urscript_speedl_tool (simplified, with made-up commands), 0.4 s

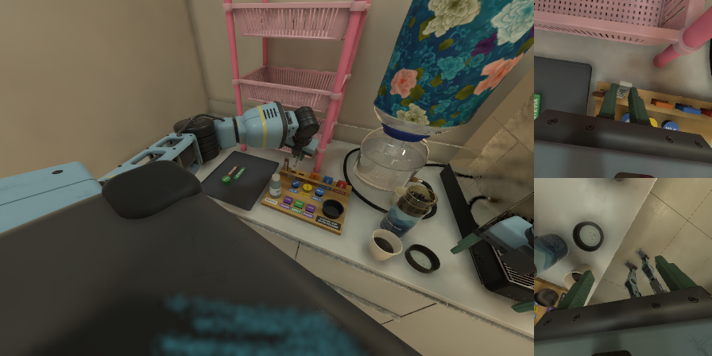R 444 387 129, 0 100 0, 30 0 -95, 100. L 129 432 593, 7 90 43, 88 15 -46, 19. Base. Head 39 43. Camera 549, 0 68 73, 100 0 0

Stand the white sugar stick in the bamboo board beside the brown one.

right: speedl(in_tool([0.000, 0.000, 0.000, 0.00, 0.00, 0.00]), a=5)
right: rq_move(23)
left: speedl(in_tool([0.001, 0.011, 0.016, 0.00, 0.00, 0.00]), a=5)
left: rq_move(216)
set_base([0.000, 0.000, 0.000])
set_head([0.00, 0.00])
